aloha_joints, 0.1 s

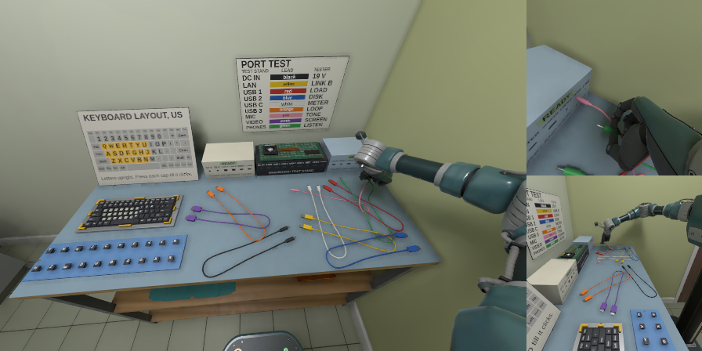R joints 93 61 -113 85 -128 76 -50, 595 -464 51, 26 1 -96, 1 -100 -1, 0, tips 17 36 107, 22 53 109, 7 45 62, -10 44 56, -22 42 51. Torso joints 666. Base. Head -4 45. Camera 136 -11 569, 70 -5 -71, -7 -100 0
[1.622, 1.071, -1.969, 1.479, -2.225, 1.331, -0.878, 0.00, 0.017, 0.036, 0.107, 0.022, 0.053, 0.109, 0.007, 0.045, 0.062, -0.010, 0.044, 0.056, -0.022, 0.042, 0.051, 0.666, 0.000, 0.000, 0.000, -0.070, 0.786]

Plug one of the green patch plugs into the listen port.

[1.623, 1.074, -1.969, 1.484, -2.227, 1.331, -0.877, 0.00, 0.018, 0.046, 0.101, 0.021, 0.045, 0.103, 0.006, 0.045, 0.062, -0.010, 0.044, 0.055, -0.021, 0.041, 0.051, 0.666, 0.000, 0.000, 0.000, -0.070, 0.786]
